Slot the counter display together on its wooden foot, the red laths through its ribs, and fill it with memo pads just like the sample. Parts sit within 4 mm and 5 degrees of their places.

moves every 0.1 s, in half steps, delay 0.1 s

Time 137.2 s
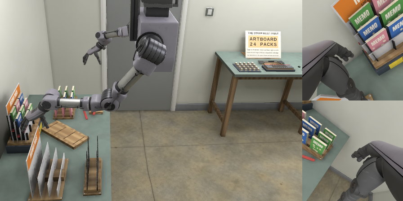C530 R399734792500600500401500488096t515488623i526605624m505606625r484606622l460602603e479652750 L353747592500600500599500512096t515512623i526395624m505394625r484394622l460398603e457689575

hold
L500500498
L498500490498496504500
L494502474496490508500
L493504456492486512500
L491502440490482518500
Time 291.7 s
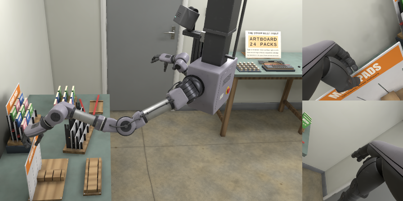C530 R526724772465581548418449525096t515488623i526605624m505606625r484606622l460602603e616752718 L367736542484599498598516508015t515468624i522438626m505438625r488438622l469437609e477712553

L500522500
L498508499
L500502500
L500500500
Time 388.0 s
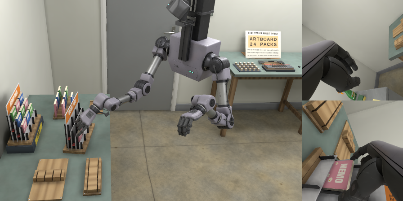C530 R406767616436577500489491401055t515499624i525594626m505543574r489540566l473538559e496733695 L550725561478581445574550544014t515468624i522438625m505439625r488438622l469437610e625752635

R508484499t500499500i500501500
R516474499
R524466502
R524468516
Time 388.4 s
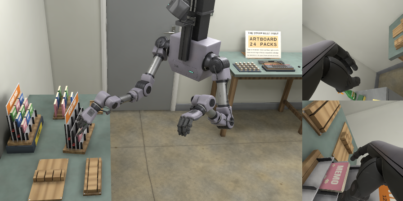C530 R409762616436577500489490401057t515497624i525595626m505543574r489540566l473538560e498733694 L550725561478581445574550544014t515468624i522438625m505439625r488438622l469437610e625752635

R521472534
R513478563500498500500
R502482589500496500500
R495484611500496500500
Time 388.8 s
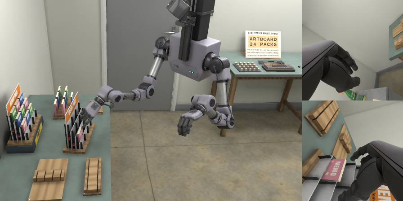C530 R413756626436577499490490401057t515497624i525595626m505543574r489540566l473538560e502739698 L550725561478581445574550544014t515468624i522438625m505439625r488438622l469437610e625752635

R492484616500496500500
R491482622500496500500
R489482626500496500500
R483484623500496500500
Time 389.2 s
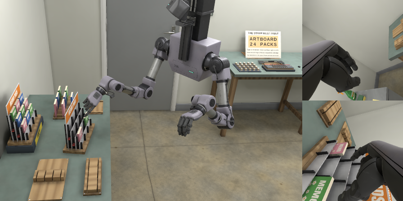C530 R411752651436576496493489401057t515497624i525595626m505543574r489540566l473538560e501750716 L550725561478581445574551544014t515468624i522438625m505439625r488438622l469437610e625752635

R477486622500494500500
R471490621500494500500
R465494622500496498500
R460498617502496498500
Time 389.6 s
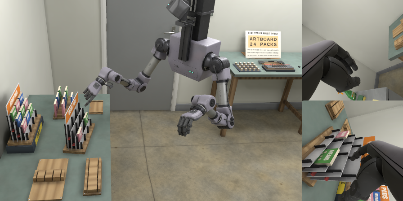C530 R407750677435576494497489401057t515497624i525595626m505543574r489540566l473538560e491753746 L550725561478581445574551544014t515468624i522438625m505439625r488438622l469437610e625752635

R452504614502494500500
R443512607500494500500
R435518603500494498500
R428524596500494498500
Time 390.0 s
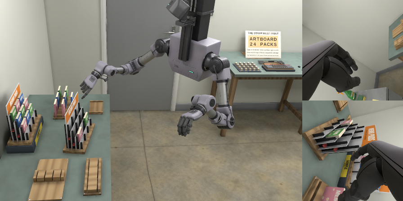C530 R395751701436576492501491400057t515497624i525595626m505543574r489540566l473538560e478737785 L550725561478581445574551544014t515468624i522438625m505439625r488438622l469437610e626752635

R426530588500496500500
R420538583502496500500
R422538573
R439530551500498500500
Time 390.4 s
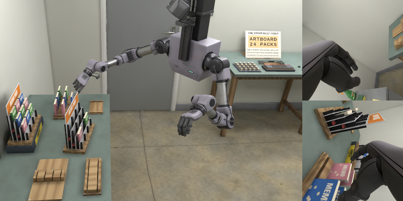C530 R379758720437577491504492400057t515497624i525595626m505543574r489540566l473538560e471718798 L550725561478581445574550544014t515468624i522438625m505439625r488438622l469437610e625752635

R458524534
R481514515
R495504503
hold
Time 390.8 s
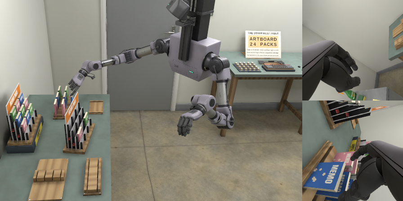C530 R371763726437577490505491401057t515497624i525595626m505543574r489540566l473538560e469719795 L550725561478580445574550544014t515468624i522438625m505439625r488438622l469437610e625752635

hold
R500516502
R500530502
R500530502502500500500
R500522500
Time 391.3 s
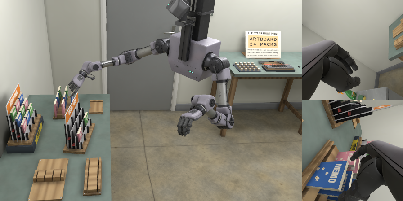C530 R371766727437577490505491401057t515497624i525595626m505543574r489540566l473538560e469721794 L550725561478581445574550544014t515468624i522438625m505439625r488438622l469437610e625752635

hold
R500504500
hold
Rt500504500i500497500
Rt500505500i500495500
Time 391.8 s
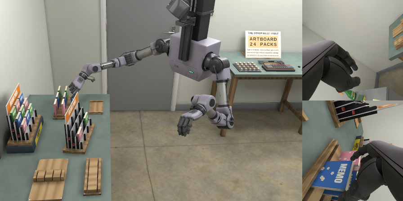C530 R371769727437577491505492400057t515497624i525595626m505543574r489540566l473538560e470723792 L550725561478581445574550544014t515468624i522438625m505439625r488438622l469437610e625752635

Rt500505500
Rt500505500i500495500
Rt500505500i500495500
Rt500505500i500500499
Rt500504500i500497500
Rt500507501i499492501m500500497r500500497l500500497
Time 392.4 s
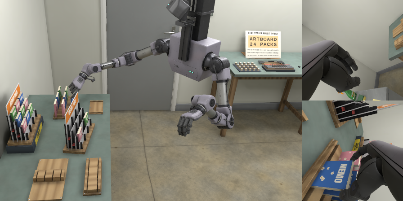C530 R371769727437577491505492400047t515504624i524590625m505543574r489540566l473538560e470723792 L550725561478581445574550544014t515468624i522438625m505439625r488438622l469437610e625752635

hold
Rt500508500i499490500m500500497r500500497
Rt501508500i499491500m500500497r500500497l500500498
Rm500500497l500500498
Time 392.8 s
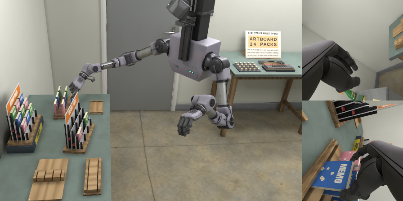C530 R371769727437577491505492400047t514504625i524588626m505543571r489540562l473538557e470723792 L550725561478580445574550544014t515468624i522438625m505439625r488438622l469437610e625752635

Ri499493500m500500497r500500497l500500498
R500496500t501509500m500500497r500501497l500500498
R500490500
R500480500m500501498l500501498
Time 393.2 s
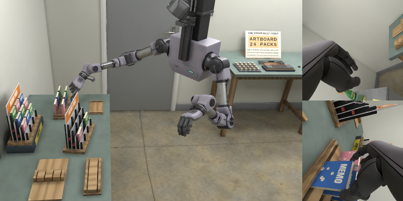C530 R371768727437577491505492400047t515505624i524589626m505543567r488541559l473538554e470723792 L550725561478581445574550544014t515468624i522438625m505439625r488438622l469437610e625752635

R500470500
R500464500
R500460500
R500470500
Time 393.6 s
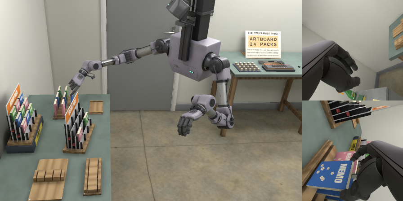C530 R371761727437577491505492400047t515505624i524589626m505544565r488541558l473539552e469719795 L550725561478581445574551544014t515468624i522438625m505439625r488438622l469437610e625752635

hold
hold
R500500500
hold
hold
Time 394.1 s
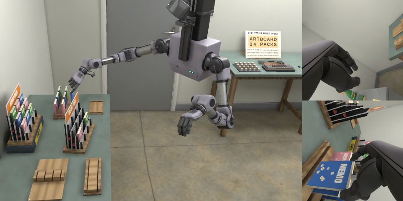C530 R371759727437577491505492400047t515505624i524589626m505544565r488541558l473539552e468716796 L550725561478581445574550544014t515468624i522438625m505439625r488438622l469437610e625752635

R514494486
R534488467
R557482446
R574476427500502500500
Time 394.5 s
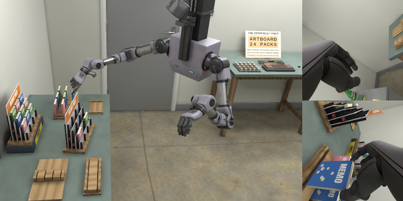C530 R376757722437577491505492400047t515505624i524589626m505544565r488541558l473539552e469716797 L550725561478581445574550544014t515468624i522438625m505439625r488438622l469437610e625752635

R584474418
R586474416500502500500
R586474414500502500500
R585476410500504500500
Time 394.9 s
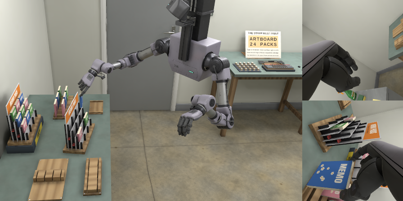C530 R394751705436577492503493400047t515505624i524589626m505544565r488541558l473539552e474726794 L550725561478581445574550544014t515468624i522438625m505439625r488438622l469437610e625752635

R579478407500504500500
R576478404500504500500
R572478400500504500500
R563482396500506498500
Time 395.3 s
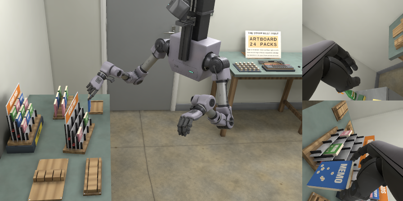C530 R411746685436577494500492400047t515505624i524589626m505544565r488541558l473539552e485749767 L550725561478580445574550544014t515468624i522438625m505439625r488438622l469437610e625753635

R552484389500506500500
R537488380500506500500
R514492381500508500500
R493496386500508500500
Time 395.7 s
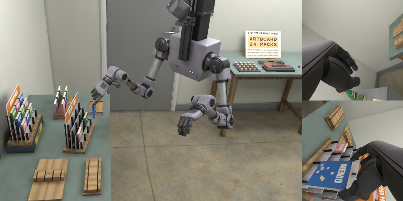C530 R421743660437577497495492400047t515505624i524589626m505544565r488541558l473539552e502755726 L550725561478580445574550544014t515468624i522438625m505439625r488438622l469437610e625753635

R480500408500506502500
R474502431500506502500
R476504458
R480504473
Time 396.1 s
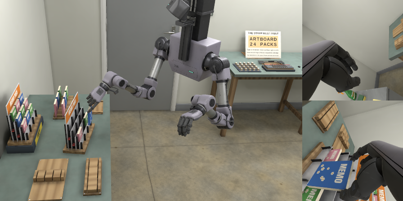C530 R417743642437577500490492401047t515505624i524589626m505544565r488541558l473539552e505746706 L550725561478580445574550544014t515468624i522438625m505439625r488438622l469437610e625753635

R481504481500502502500
R480504483
R480508487
R479510491
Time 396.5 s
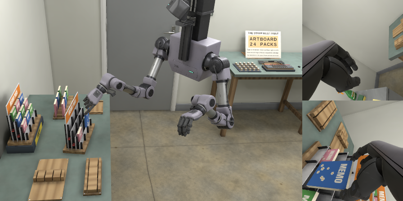C530 R413744638436577501489492401047t515505624i524589626m505544565r488541558l473539552e502743704 L550725561478580445574550544014t515468624i522438625m505439625r488438622l469437610e625752635

R480514497
R482516499
R486512500
R490506500
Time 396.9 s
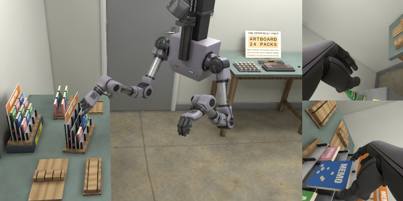C530 R409747637436577501489492401047t515505624i524589626m505544565r488541558l473539552e499742704 L550725561478581445574550544014t515468624i522438625m505439625r488438622l469437610e625752635

hold
R500502500t502508500i499491500m500500499r500501499l500501500
hold
hold
